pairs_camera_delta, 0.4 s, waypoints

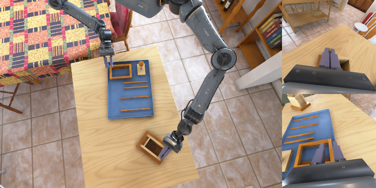R -227 -198 1103, 6 95 30, -100 7 -2, 27. L 118 336 851, -51 81 30, -81 -57 15, 7. Base. Camera 1079, 0 -30 -95

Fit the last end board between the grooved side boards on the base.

R: position x=+0 y=+0 z=+0 | L: position x=-3 y=-1 z=+4 rotation rx=-1.0 ry=+1.0 rz=-0.3 grip=-7 | base forward=+0 left=+0 turn_left=+0.0
